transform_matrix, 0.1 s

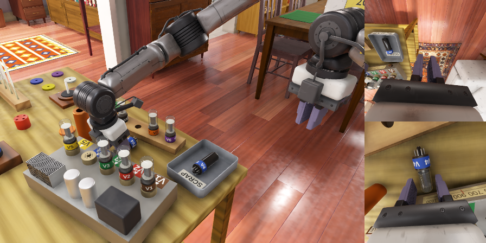R 545 -450 36, -24 -2 -97, -9 100 0, 44. L 342 -42 222, 0 0 -100, 16 99 0, 14. Base. Camera 850 70 519, -61 -55 -57, -68 73 2
right matrix: -0.967 -0.085 -0.242 0.545 -0.083 0.996 -0.017 -0.450 0.242 0.003 -0.970 0.036; gripper: 0.044
left matrix: -0.987 0.160 -0.002 0.342 0.160 0.987 -0.004 -0.042 0.001 -0.004 -1.000 0.222; gripper: 0.014
base: 0.000 0.000 0.000

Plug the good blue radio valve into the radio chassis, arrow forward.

right matrix: -0.967 -0.085 -0.240 0.545 -0.083 0.996 -0.019 -0.450 0.241 0.002 -0.971 0.021
left matrix: -0.987 0.160 -0.002 0.342 0.160 0.987 -0.005 -0.042 0.001 -0.005 -1.000 0.222
